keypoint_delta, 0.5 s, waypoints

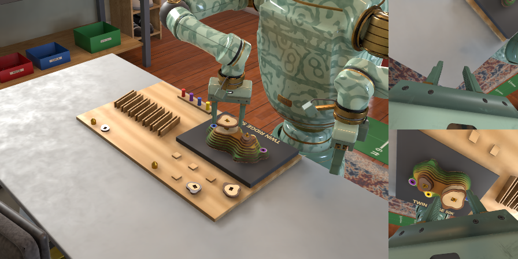R 111 650 1010, 1 100 6, -99 0 13, 61. L 343 611 785, 0 100 0, 35 0 94, 48. Base. Camera 755, 2 56 83, 100 -3 0

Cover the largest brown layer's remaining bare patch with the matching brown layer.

R501518508508500483488500485 L420520510506500515494500485 B500500500
